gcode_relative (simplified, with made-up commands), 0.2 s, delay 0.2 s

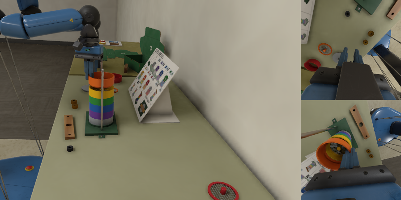R 513 -101 204, 1 0 -100, -100 0 -1, 4. L 462 116 158, 0 0 -100, -81 -59 0, 22. Base. Camera 772 -1018 513, -1 92 -38, 99 5 9

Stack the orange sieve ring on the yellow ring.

T1 G91 G1 X1.6 Y-0.7 Z-7.7 A0.0 B0.0 C0.0 S0.0
